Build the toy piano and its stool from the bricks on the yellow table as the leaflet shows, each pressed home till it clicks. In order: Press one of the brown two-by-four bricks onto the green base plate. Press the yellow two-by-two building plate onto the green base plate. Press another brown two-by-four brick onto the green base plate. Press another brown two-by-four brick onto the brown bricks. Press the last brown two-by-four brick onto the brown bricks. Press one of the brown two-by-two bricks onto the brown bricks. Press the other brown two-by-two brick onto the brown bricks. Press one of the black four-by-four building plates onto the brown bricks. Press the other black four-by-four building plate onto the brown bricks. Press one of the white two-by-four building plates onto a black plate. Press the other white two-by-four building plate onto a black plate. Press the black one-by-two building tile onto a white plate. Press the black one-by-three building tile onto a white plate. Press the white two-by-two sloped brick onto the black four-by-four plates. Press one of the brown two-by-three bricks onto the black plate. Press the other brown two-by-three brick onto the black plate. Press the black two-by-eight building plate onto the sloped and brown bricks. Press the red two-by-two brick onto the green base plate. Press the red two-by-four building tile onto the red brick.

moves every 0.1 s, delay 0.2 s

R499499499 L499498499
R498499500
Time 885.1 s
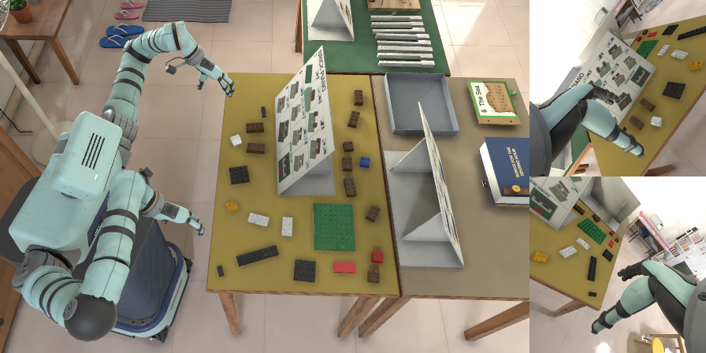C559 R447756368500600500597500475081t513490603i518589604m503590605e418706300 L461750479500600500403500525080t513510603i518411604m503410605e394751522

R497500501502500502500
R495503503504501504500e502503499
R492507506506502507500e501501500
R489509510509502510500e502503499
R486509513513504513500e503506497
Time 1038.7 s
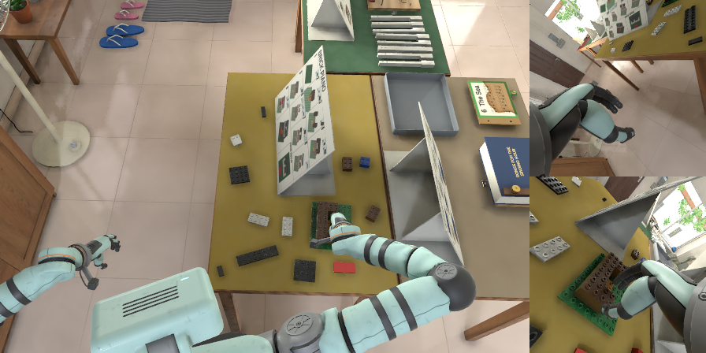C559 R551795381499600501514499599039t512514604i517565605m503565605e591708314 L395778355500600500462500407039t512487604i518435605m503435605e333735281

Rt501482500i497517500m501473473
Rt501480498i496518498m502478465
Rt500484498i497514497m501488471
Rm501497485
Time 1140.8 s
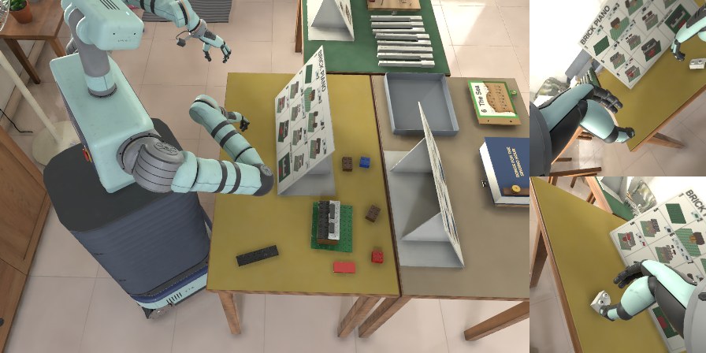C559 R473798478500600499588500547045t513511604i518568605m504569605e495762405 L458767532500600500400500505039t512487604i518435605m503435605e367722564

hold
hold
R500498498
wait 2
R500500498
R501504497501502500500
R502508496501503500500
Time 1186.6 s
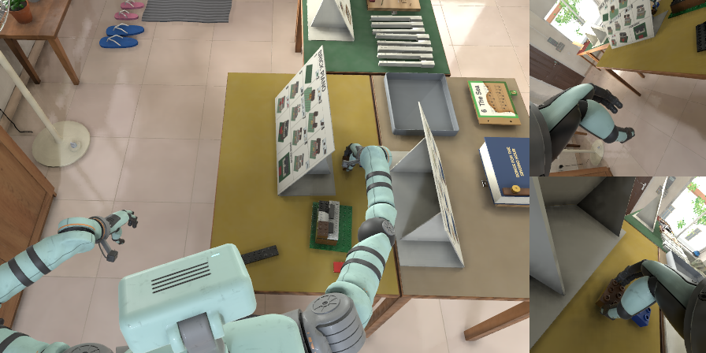C559 R571807451479598501504500600044t513512604i518569606m503569605e569747357 L407767368500600500460500408039t512487604i518435605m503435605e345722294

hold
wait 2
R499497497
hold
hold
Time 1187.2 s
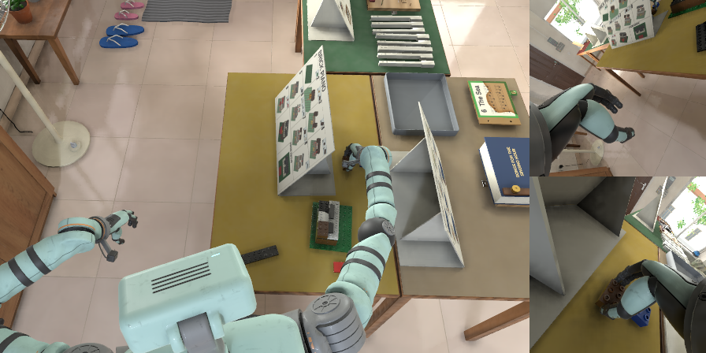C559 R571807451479598501504500600043t513512605i518568605m503568605e569747357 L407767368500600500460500408039t512487604i518435605m503435605e345722294

hold
R499494499
R499490498
R500489498
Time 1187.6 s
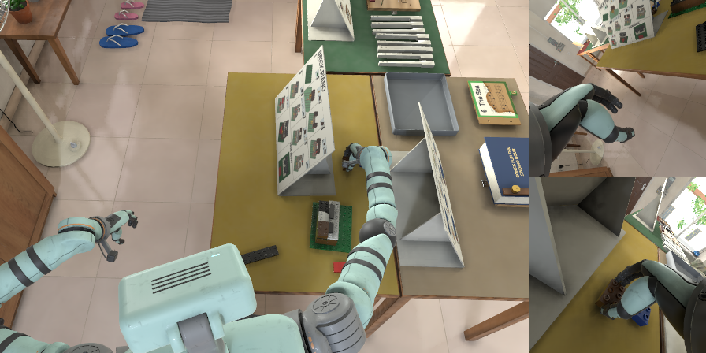C559 R571807451479598501504500600043t513512605i518568605m503568605e570748357 L407767368500600500460500408039t512487604i518435605m503435605e345722294

R500488496
R497485487
R493483476
R488479462
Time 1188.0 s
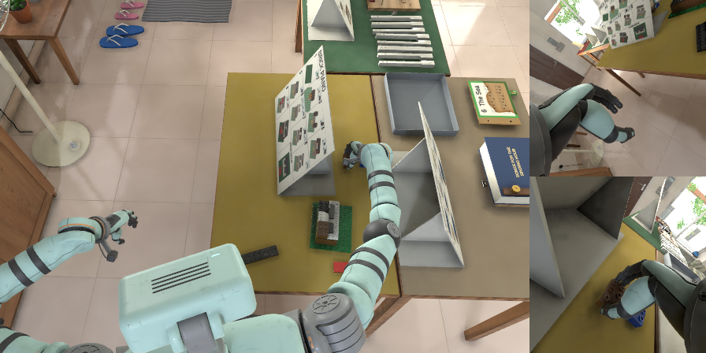C559 R571803451480598501504500600043t513512605i518568605m503568605e573747355 L407767368500600500460500408039t512487604i518435605m503435605e345722294

R483474451
R478471447
R474471448
R468474450499500501500
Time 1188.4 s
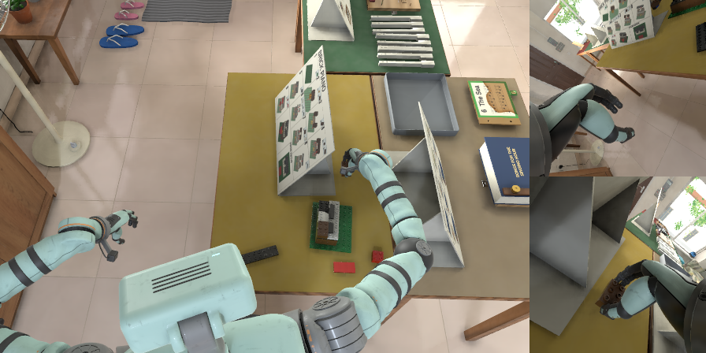C559 R566794436480598502505499600043t513512605i518568605m503568605e591743340 L407767368500600500460500408039t512487604i518435605m503435605e345722294

R462478453
R456485458498501501500
R451494463
R453512469499501501500
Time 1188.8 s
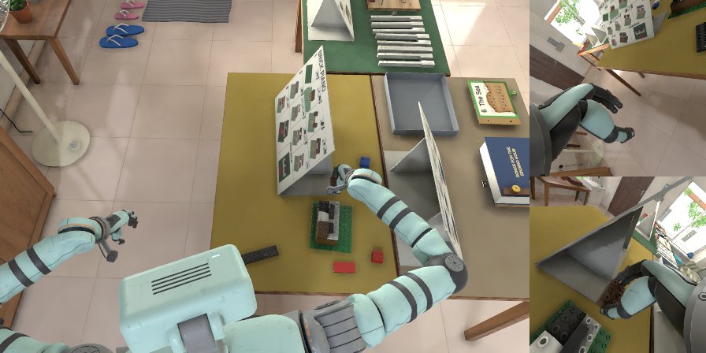C559 R554784416480598502505499600043t513512605i518568605m503568605e602732328 L407767368500600500460500408039t512487604i518435605m503435605e345722294

R458529475499501501500
R463535480
R469535484499501500500
R478527488
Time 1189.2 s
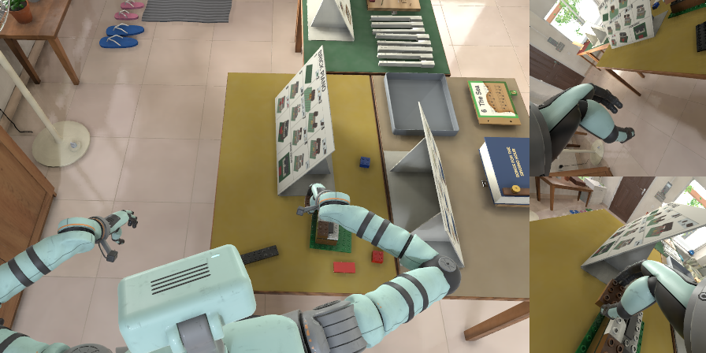C559 R532789400479598501507500600043t513512605i518568605m503568605e599741330 L407767368500600500460500408039t512487604i518435605m503435605e345722294

R485519491
R493515495
R498514498
R500509499
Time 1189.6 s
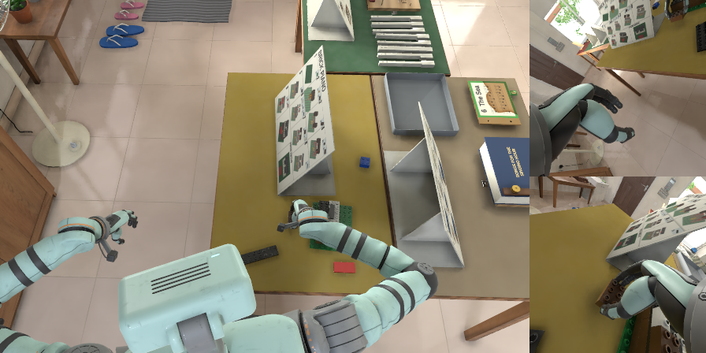C559 R521802394480598500508501600043t513512605i518568605m503568605e592754330 L407767368500600500460500408039t512487604i518435605m503435605e345722294

R501504499
R501501500
hold
hold
